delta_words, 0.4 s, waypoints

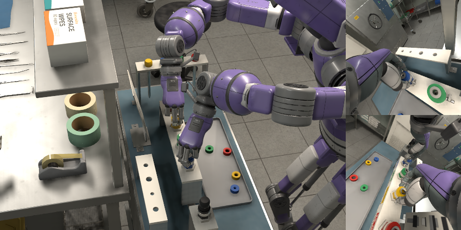R 19 1112 1200, -1 100 1, 7 1 -100, 26, tips 14 25 124, 24 66 126, 7 66 125, -10 40 59. L 54 1114 1035, 0 100 -1, 45 0 89, 26, tips 15 -26 124, 24 -67 126, 6 -67 125, -10 -42 57. Base. Camera 1268, 0 68 74, 100 -1 0

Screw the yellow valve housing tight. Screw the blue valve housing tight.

R right 1 away 1 cw 40 close 15t502511498i499494498m500494498r500501498 L right 0 cw 40 close 15t501488497i499509498m500505499r500500499 B500500500
